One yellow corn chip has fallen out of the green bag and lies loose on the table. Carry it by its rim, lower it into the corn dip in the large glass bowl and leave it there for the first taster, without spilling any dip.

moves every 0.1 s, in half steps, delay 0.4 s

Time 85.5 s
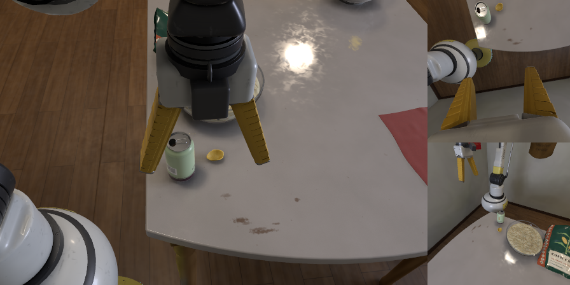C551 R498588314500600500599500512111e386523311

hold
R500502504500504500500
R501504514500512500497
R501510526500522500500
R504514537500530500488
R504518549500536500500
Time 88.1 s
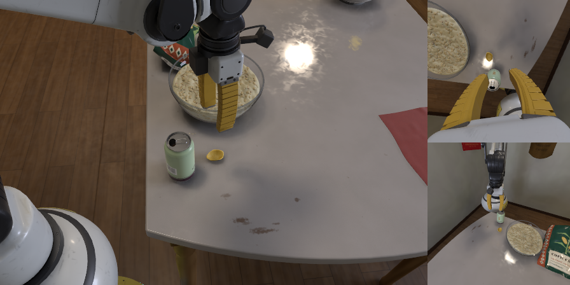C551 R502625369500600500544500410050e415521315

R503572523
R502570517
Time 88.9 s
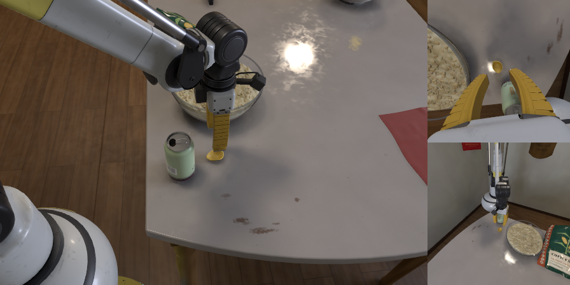C551 R503656380500600499518499402050e435526330

R500506500
hold
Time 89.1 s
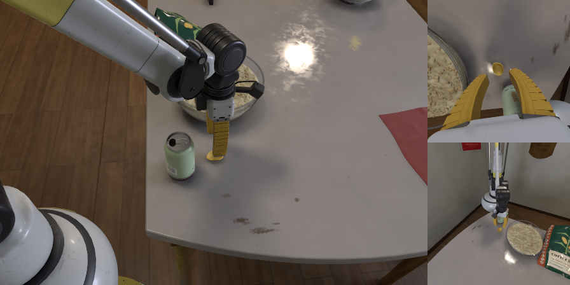C551 R503660380500600499518499402050e439528333

R500502500
hold
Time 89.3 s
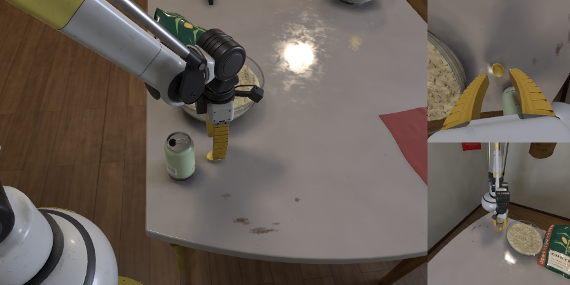C551 R503663380500600499518499402050e441529335

R500500500
hold
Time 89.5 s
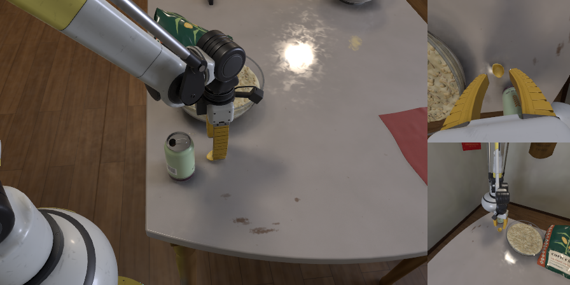C551 R503664380500600499518499402050e441530335

hold
R502512501500498500495
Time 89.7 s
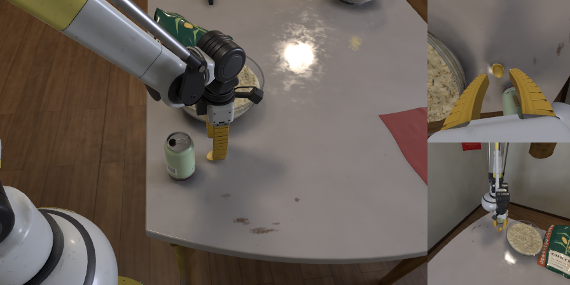C551 R503664380500600499518499402050e442530335

R502524504
R502534504
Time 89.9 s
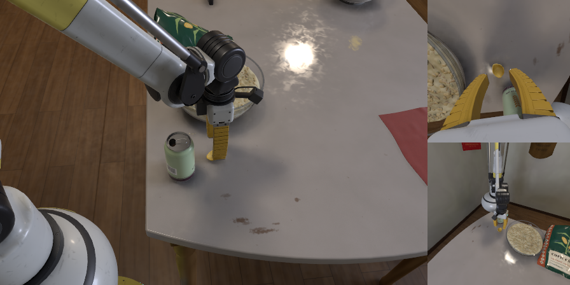C551 R503664380500600499518499402050e442530335

R500538500500498500500
R500534500
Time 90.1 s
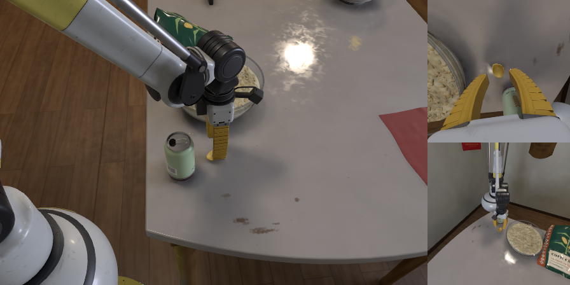C551 R503664380500600499518499402050e442530335

R500526500
R500516500
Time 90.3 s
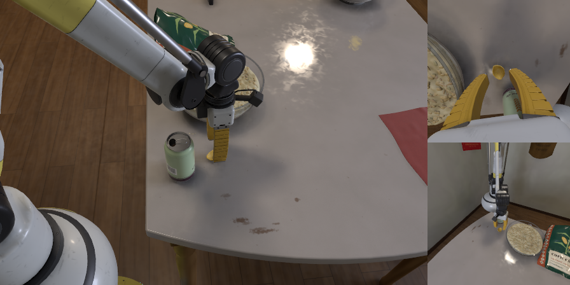C551 R504667381500600499519499402046e443531337

R500508500
R500504500
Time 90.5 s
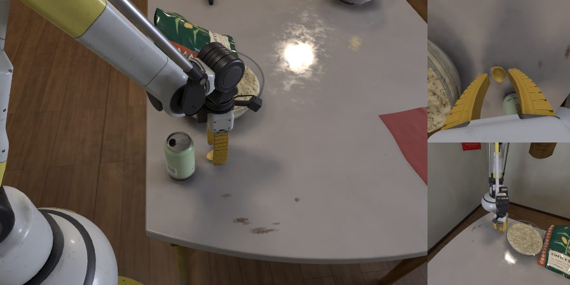C551 R504671381500600500520500402046e446532339

hold
hold
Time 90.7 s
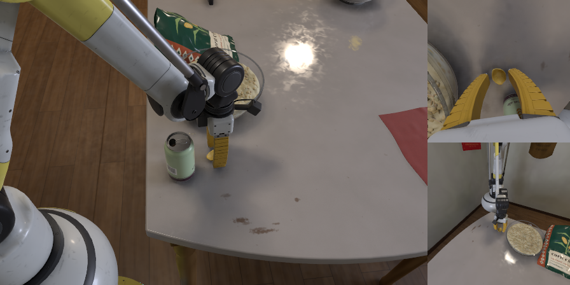C551 R504673381500600500520500402046e448534340

R500500500500500500481
hold
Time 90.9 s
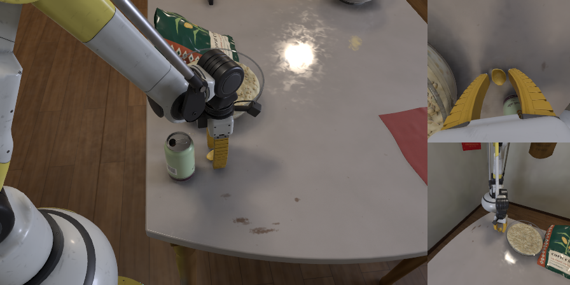C551 R504674381500600500520500402046e449534340

hold
hold
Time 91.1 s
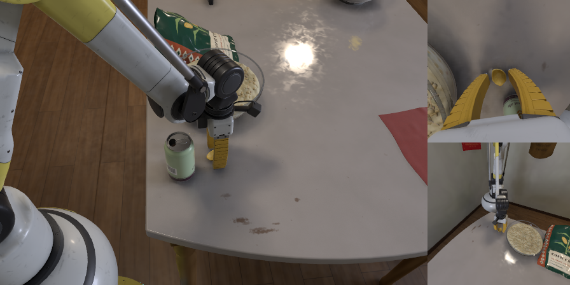C551 R504674381500600499520499402046e449535341

hold
hold
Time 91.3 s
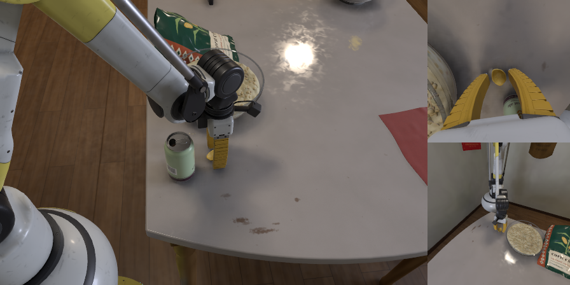C551 R504674381500600499520499402046e449535341

hold
hold
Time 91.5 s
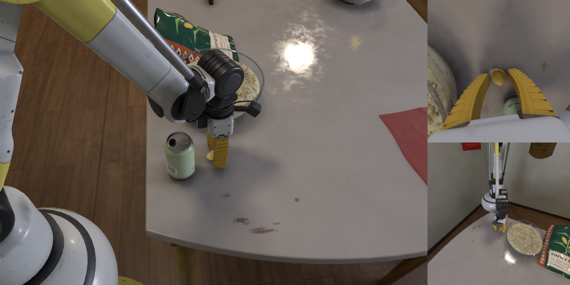C551 R504674381500600499520499402046e449535341

R500496500
R500488500
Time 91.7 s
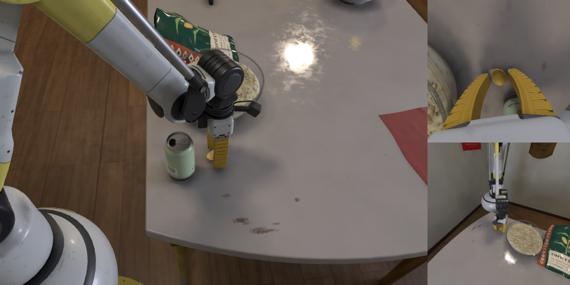C551 R504674381500600499520499402036e449535341

R500474500
R500460500
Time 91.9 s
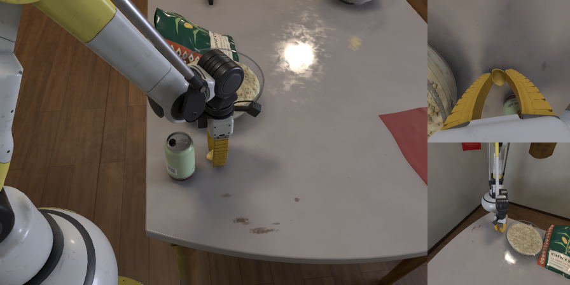C551 R504674381500600499520499402031e449535341

R500450500
R500446500
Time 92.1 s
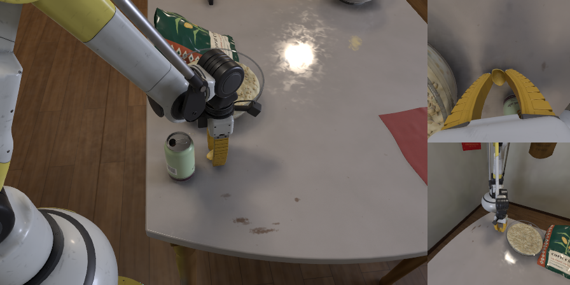C551 R504674381500600499520499402030e449534340

R500450500
R500462500
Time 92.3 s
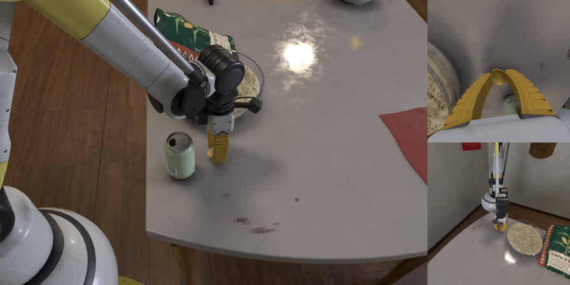C551 R504672381500600499520499402030e447533339

R500476500
R500488500
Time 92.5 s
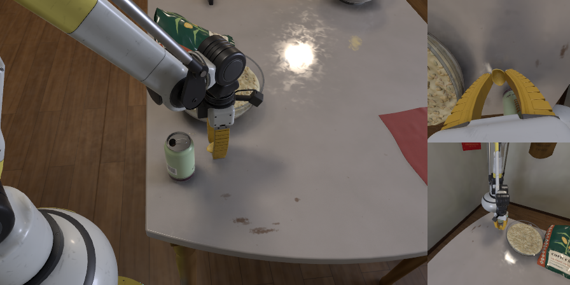C551 R504665381500600499520499402030e444531337

hold
hold
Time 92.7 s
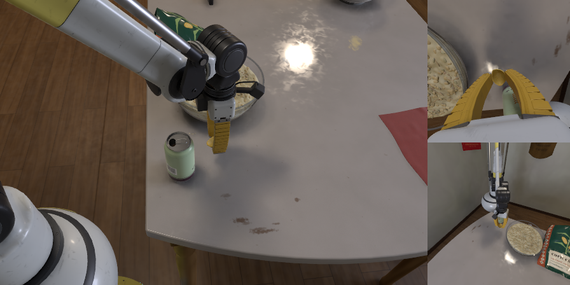C551 R504660381500600499520499402030e440529334

hold
R501488503
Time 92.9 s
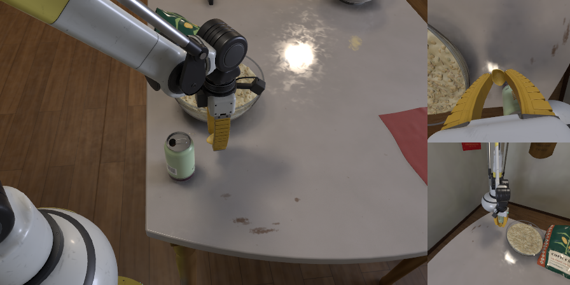C551 R504658381500600499520499402030e438528333

R500474504
R498456511
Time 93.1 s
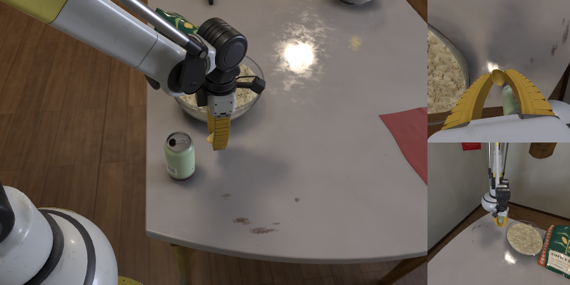C551 R504658381500600499520499402030e438528333

R500444521
R499438541
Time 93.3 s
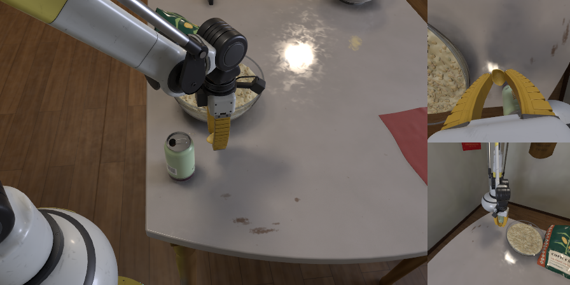C551 R504657381500600499520499402030e438528333

R499436562
R499446578
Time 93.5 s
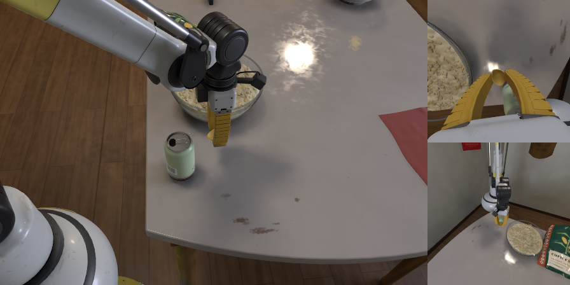C551 R504654382500600499520499402030e437527332

R500460588
R500478595503500499500
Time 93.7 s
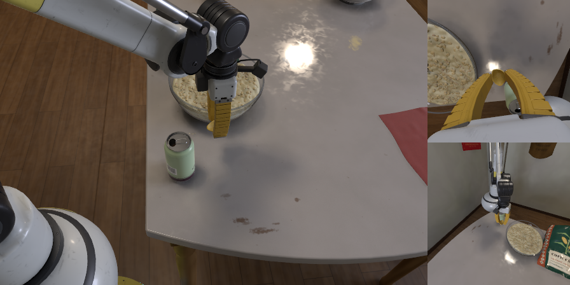C551 R504648384500600499520499402030e434526330

R497494596
R496510597
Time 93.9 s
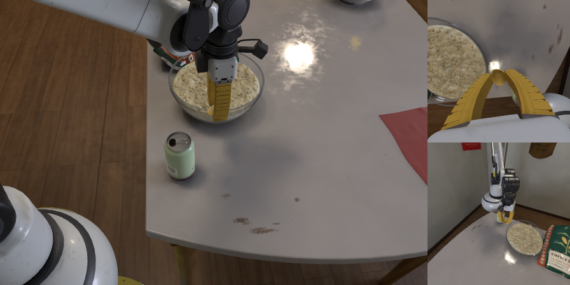C551 R504641391500600499520499402030e432525330

R499524592
R500538579
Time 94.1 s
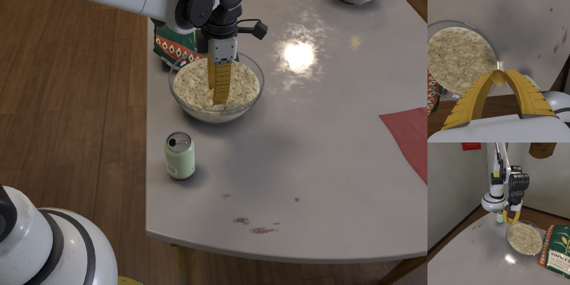C551 R504637400500600499520499402030e432526333

R500544560
R498546538
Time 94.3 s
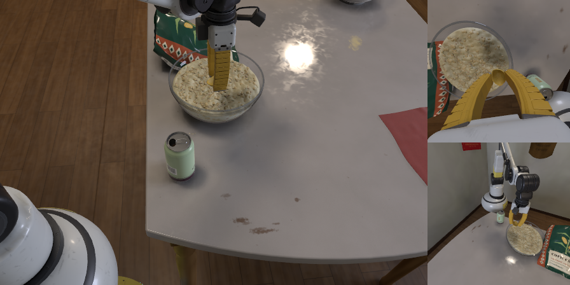C551 R503637410500600499520499402030e434528337

R499544525
R500532512
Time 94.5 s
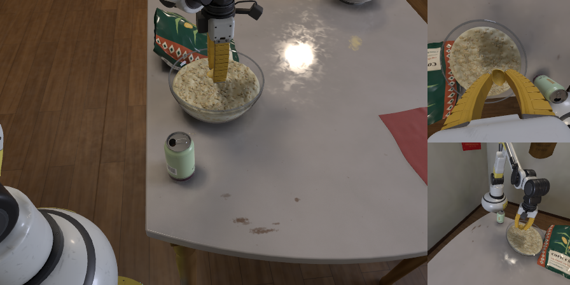C551 R503639418500600499520499402030e437531343

R500522504
R499510502
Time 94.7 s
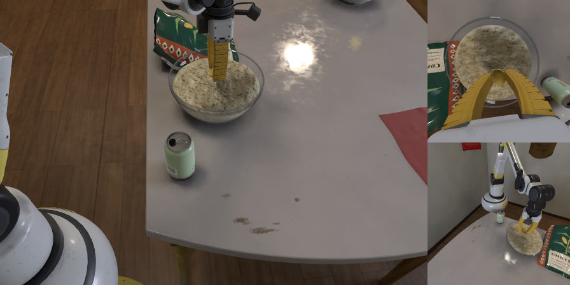C551 R503645426500600499520499402030e440534349

hold
hold
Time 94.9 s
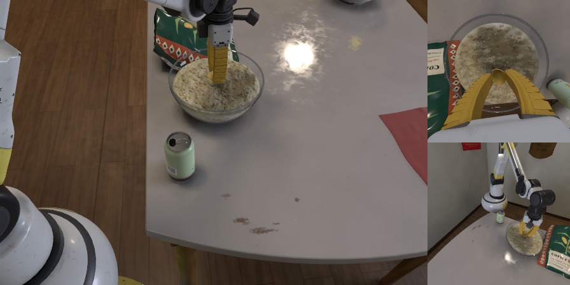C551 R503649427500600500520500402030e442536352

hold
R500512500
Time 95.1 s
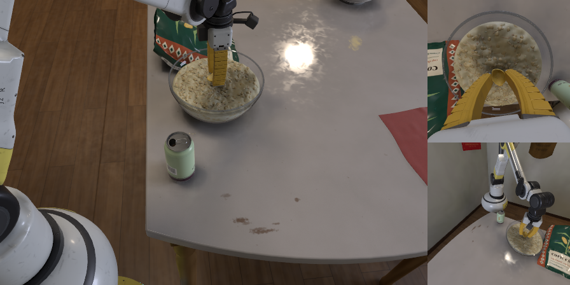C551 R503651428500600500520500402030e443537353

R500522500
R500522500
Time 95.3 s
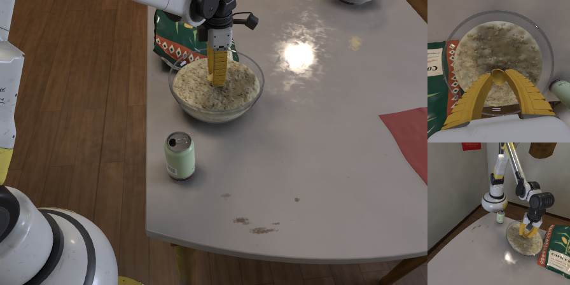C551 R503651428500600500520500402030e443537353

R500516500500500500514
hold
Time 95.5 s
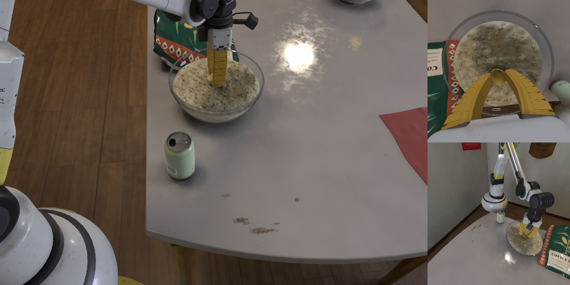C551 R503652428500600500520500402030e443537353

R500504500
hold
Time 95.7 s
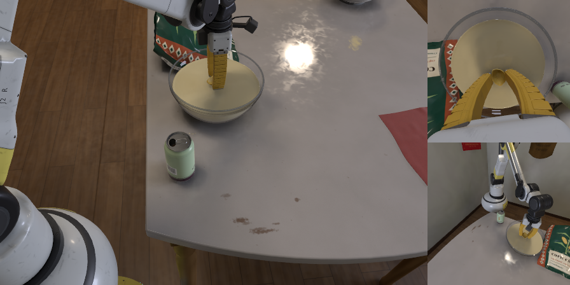C551 R503654428500600500520500402030e443538354

hold
hold
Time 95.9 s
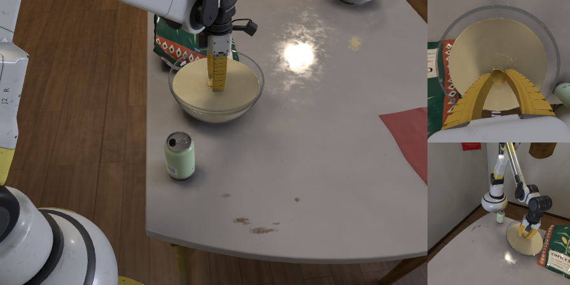C551 R503655428500600500520500402030e444539354

R500494500500500500504
R500470500
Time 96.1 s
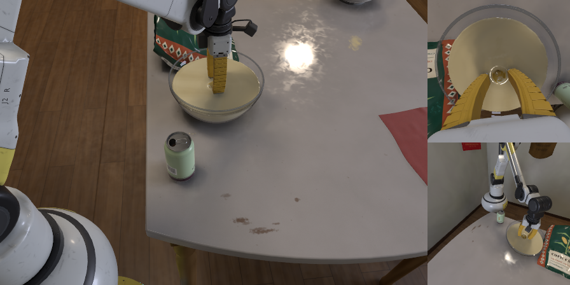C551 R503656428500600500520500402045e444539355

R500442500500500500505
R500412500
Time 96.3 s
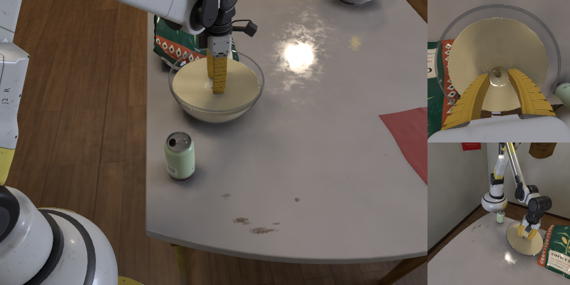C551 R503656428500600500520500402045e444539355

R500398500500500500505
R500400500
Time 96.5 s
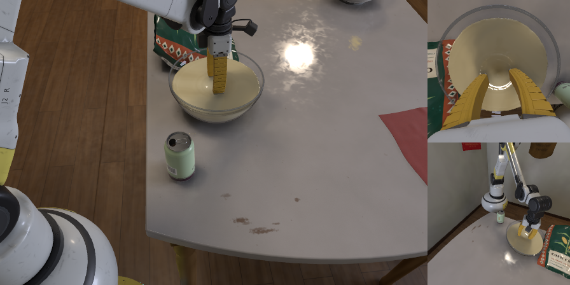C551 R503656428500600500520500402049e444539355

R498418499
R500452500
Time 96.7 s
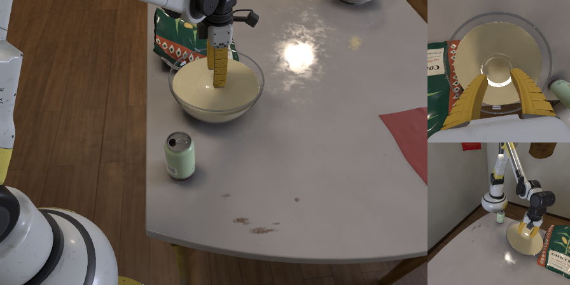C551 R503650428500600500520500402055e442537352

R500484500
hold
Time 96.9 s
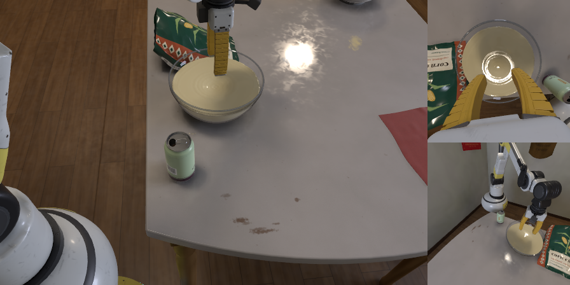C551 R503639428500600500520500402060e440534349

hold
hold
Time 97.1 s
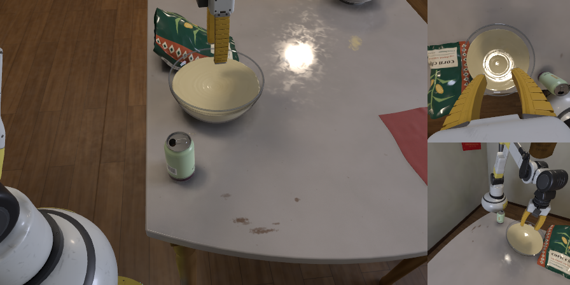C551 R503629428500600500520500402061e437532346

hold
hold
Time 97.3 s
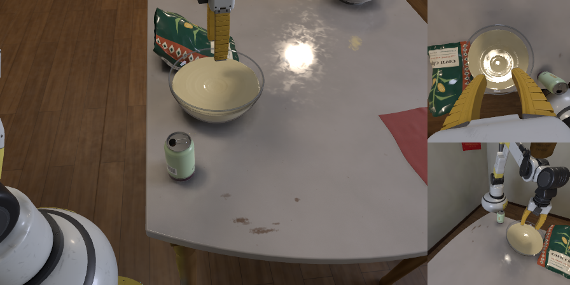C551 R503628428500600500520500402061e437532346

hold
hold
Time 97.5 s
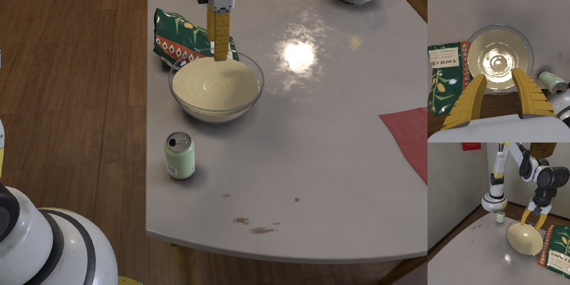C551 R503628428500600500520500402061e437532346

hold
hold
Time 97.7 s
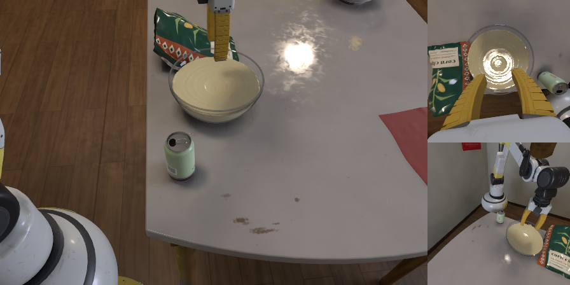C551 R503628428500600500520500402061e437532346

hold
hold
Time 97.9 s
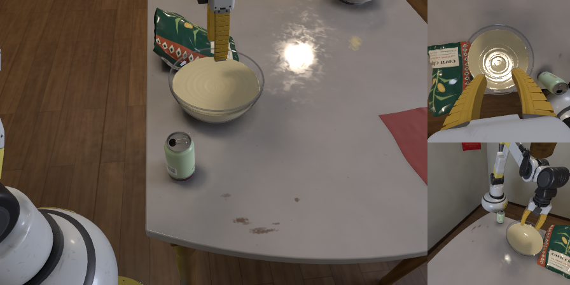C551 R503628428500600500520500402061e437532346

hold
hold
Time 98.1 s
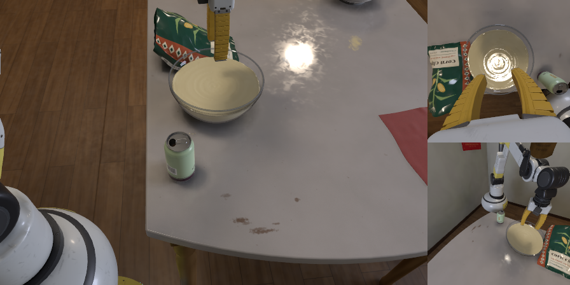C551 R503628428500600500520500402061e437532346

hold
hold
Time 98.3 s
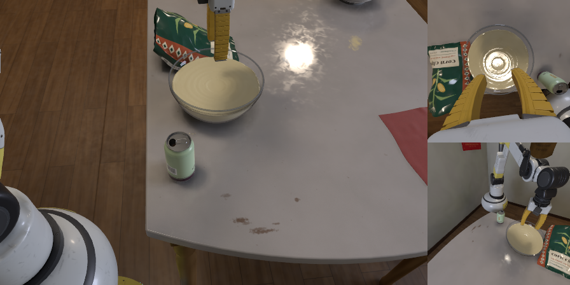C551 R503628428500600500520500402061e437532346

hold
hold
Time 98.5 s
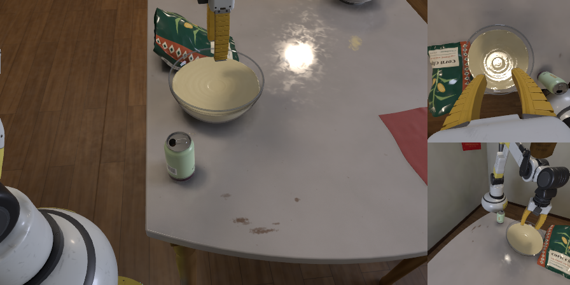C551 R503628428500600500520500402061e437532346

hold
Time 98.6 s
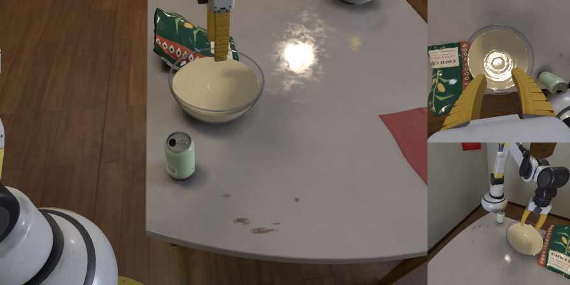C551 R503628428500600500520500402061e437532346

hold
hold
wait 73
done
